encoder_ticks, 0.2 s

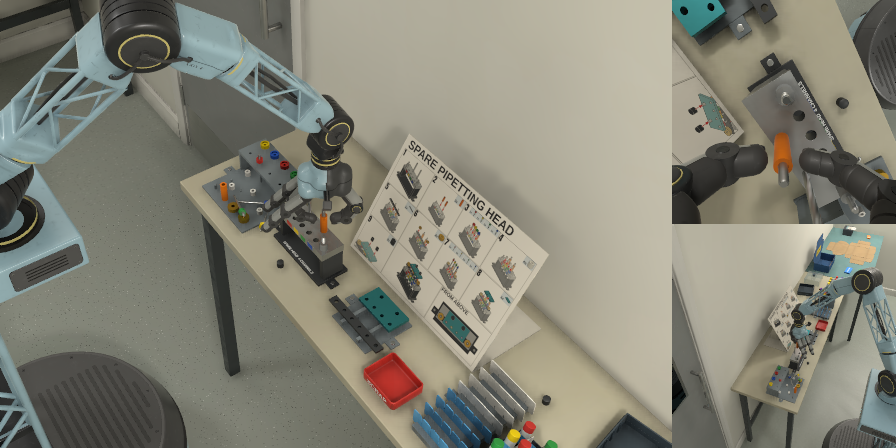R joints 41 39 25 106 -22 42 -150, 649 -239 119, -3 2 -100, -83 56 4, 27, tips 0 -26 158, 30 120 161, 0 24 160, -30 120 161. Torso joints 518. Base. Camera -86 -1351 1509, 39 57 -72, 82 -57 0
2518,2491,2331,3256,1794,2523,343,27,0,-26,158,30,120,161,0,24,160,-30,120,161,518,0,0,2048

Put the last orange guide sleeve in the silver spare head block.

2524,2473,2340,3257,1802,2539,338,26,0,-27,158,30,125,157,0,24,160,-30,124,158,518,0,0,2048
